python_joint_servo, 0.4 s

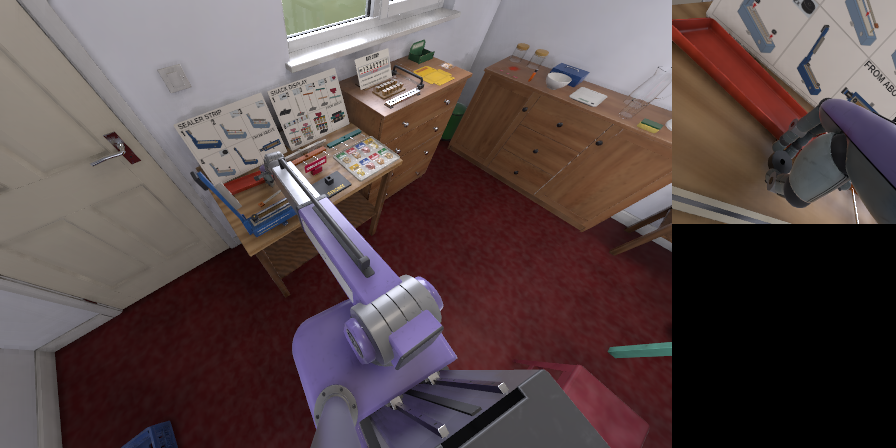R joints -5 79 226 6 -43 -11, 847 104 29, 0 0 -100, 98 22 0, 20, tips 16 30 122, 24 65 123, 6 66 122, -8 30 67, -17 31 60. Torso joints 664. Base. Camera 20 141 831, 49 -23 -84, -43 -90 0
arm.servo_j([-0.093, 1.381, 0.226, 0.113, -0.744, -0.185])
arm.gripper.move(0.020)
arm.move_thumb(0.016, 0.030, 0.122)
arm.move_index(0.024, 0.065, 0.123)
arm.move_middle(0.006, 0.066, 0.122)
arm.move_ring(-0.008, 0.030, 0.067)
arm.move_little(-0.017, 0.031, 0.060)
torso.move(0.664)
base.move(0.000, 0.000, 0.000)

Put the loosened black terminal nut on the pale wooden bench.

arm.servo_j([-0.093, 1.362, 0.229, 0.115, -0.725, -0.188])
arm.gripper.move(0.005)
arm.move_thumb(0.016, 0.034, 0.121)
arm.move_index(0.024, 0.064, 0.123)
arm.move_middle(0.006, 0.065, 0.122)
arm.move_ring(-0.008, 0.029, 0.065)
arm.move_little(-0.016, 0.031, 0.060)
